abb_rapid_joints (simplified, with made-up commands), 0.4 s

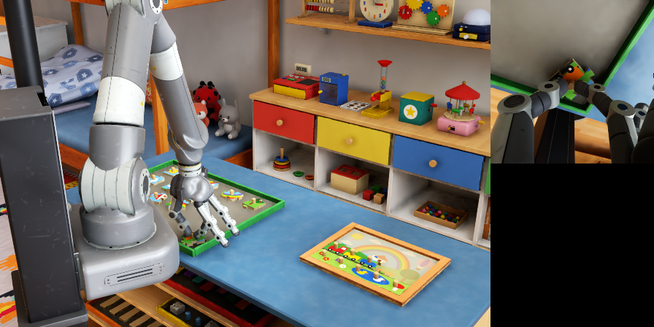R joints -59 26 -11 135 11 23 73, 305 290 41, 0 0 -100, 70 -72 0, 6, tips 0 -18 176, 30 114 166, 0 12 178, -30 110 169. Torso joints 740. Base. Camera -130 -1078 845, 37 84 -39, 91 -40 -2
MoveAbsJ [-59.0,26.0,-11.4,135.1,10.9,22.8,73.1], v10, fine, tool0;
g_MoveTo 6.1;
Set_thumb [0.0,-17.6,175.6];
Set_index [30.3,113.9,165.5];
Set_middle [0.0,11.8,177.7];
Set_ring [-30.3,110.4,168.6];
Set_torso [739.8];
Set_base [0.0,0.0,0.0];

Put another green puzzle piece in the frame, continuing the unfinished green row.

MoveAbsJ [-61.5,21.9,-14.1,135.2,7.6,27.6,73.9], v80, fine, tool0;
g_MoveTo 0.0;
Set_thumb [0.0,-7.2,171.5];
Set_index [30.3,100.8,174.0];
Set_middle [0.0,-4.9,170.1];
Set_ring [-30.3,108.7,169.6];
